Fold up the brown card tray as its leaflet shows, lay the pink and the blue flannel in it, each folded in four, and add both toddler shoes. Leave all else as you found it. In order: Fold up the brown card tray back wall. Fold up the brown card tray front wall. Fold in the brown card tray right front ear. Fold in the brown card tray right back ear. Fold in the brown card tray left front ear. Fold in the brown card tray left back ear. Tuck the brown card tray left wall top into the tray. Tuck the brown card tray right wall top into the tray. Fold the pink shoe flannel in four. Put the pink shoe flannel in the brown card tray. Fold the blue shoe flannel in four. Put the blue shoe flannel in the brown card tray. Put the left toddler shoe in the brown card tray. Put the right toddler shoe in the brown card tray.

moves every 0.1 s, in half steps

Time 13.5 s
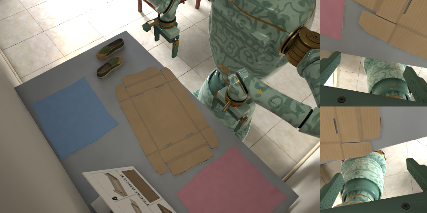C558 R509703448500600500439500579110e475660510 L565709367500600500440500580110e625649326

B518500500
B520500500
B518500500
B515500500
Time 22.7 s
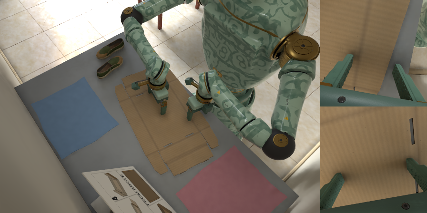C558 R502732397499600500455500589110e475677464 L544730382494600497589507546070e591673326

hold
L498502499
L500504500
L500504500
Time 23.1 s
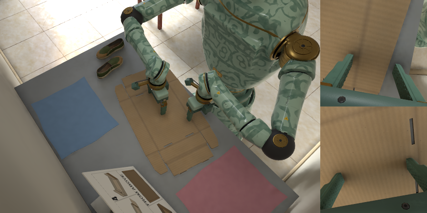C558 R502732397499600500455500589110e475677464 L543731382494600497589507546070e591674326

L500504500
L498504499
hold
L498500499
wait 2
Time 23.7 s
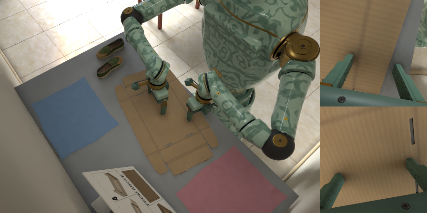C558 R502732397499600500455500589110e475677464 L543731382494600497589507546070e591674326

L500500500
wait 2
L497500498
L495500496
L494500495
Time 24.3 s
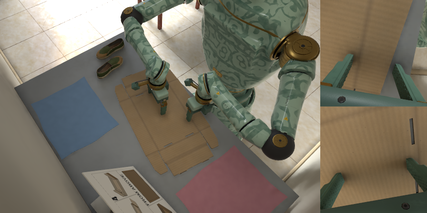C558 R502732397499600500455500589110e475677464 L543731382494600497589507546070e591674326

L494500495
L495500496
L495500496
L494500498
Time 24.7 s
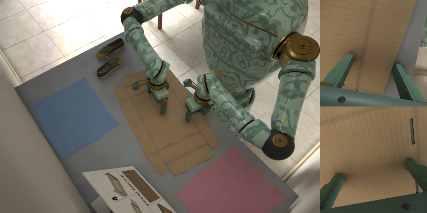C558 R502732397499600500455500589110e475677464 L542731381494600497589507546070e591674326

L494500498
hold
L497500498
L495500496
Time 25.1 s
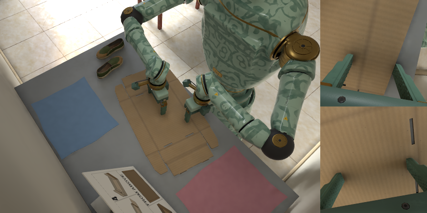C558 R502732397499600500455500589110e475677464 L541731381494600497589506546071e591674326

L494500495
L500500500500500500500
L500500500
R502516501
hold
